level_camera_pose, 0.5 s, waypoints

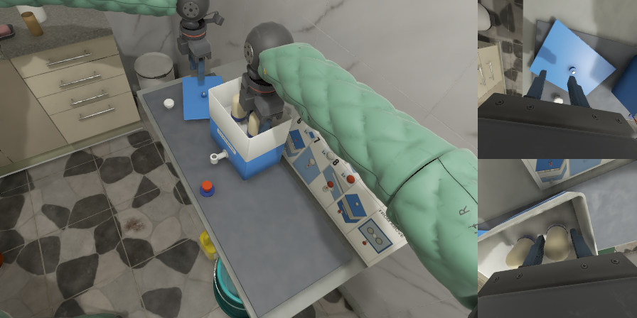R 70 520 455, 0 100 0, 39 0 -92, 50. L -95 577 715, 0 100 0, 48 0 -88, 42. Camera 664, 4 82 57, 100 -5 0
R517630364500600500539500408050 L476644429500600500548500412042

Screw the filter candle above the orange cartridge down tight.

R518630364500600499600500491050
